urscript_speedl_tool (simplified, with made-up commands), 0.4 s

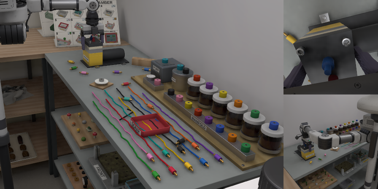R -234 586 1877, 0 100 0, 89 0 45, 90. Base. Camera 680, 2 41 91, 100 -5 0

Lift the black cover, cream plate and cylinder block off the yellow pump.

speedl(in_tool([0.000, 0.000, -0.004, 0.00, 0.00, 0.00]), a=5)
rq_move(107)
set_base([0.000, 0.000, 0.000])
